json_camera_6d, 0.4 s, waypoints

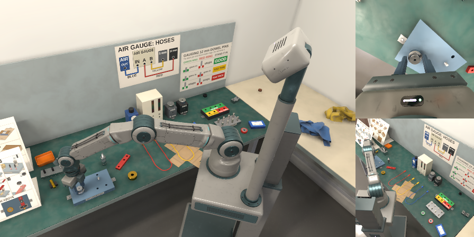R -474 333 1233, -3 77 63, 33 -59 74, 41. Base. Camera 1908, 3 -77 -63
{"arm": {"position": [-0.474, 0.333, 1.233], "rotation": [-0.945, -0.225, 0.236, 0.326, -0.594, 0.736], "gripper": 0.041}, "base": [0.000, 0.000, 0.000]}

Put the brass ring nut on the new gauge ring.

{"arm": {"position": [-0.473, 0.323, 1.225], "rotation": [-0.945, -0.226, 0.236, 0.326, -0.592, 0.737], "gripper": 0.041}, "base": [0.000, 0.000, 0.000]}
